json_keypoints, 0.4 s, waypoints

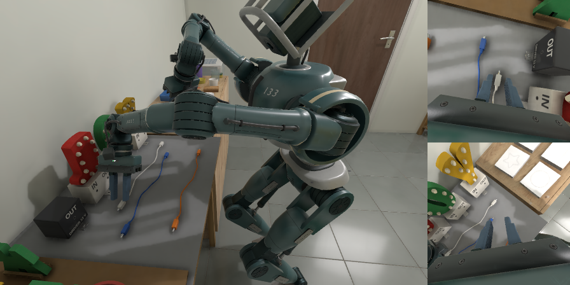R 385 -139 208, 28 -41 -86, -83 -56 -1, 27. L 585 97 37, 16 46 -87, 94 -34 -1, 27. Base. Camera 390 592 481, -16 -84 -52, -98 21 -4
{"right": {"points": [351.0, -89.4, 311.5, 404.5, -126.1, 207.9, 365.5, -152.1, 207.6]}, "left": {"points": [565.1, 40.8, 141.1, 606.7, 88.5, 36.5, 562.8, 104.6, 36.8]}, "base": [0.0, 0.0, 0.000]}

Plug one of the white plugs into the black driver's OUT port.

{"right": {"points": [351.2, -89.3, 311.6, 404.7, -126.0, 208.0, 365.8, -152.0, 207.7]}, "left": {"points": [566.2, 40.8, 121.6, 607.4, 88.9, 17.1, 563.3, 104.5, 17.3]}}
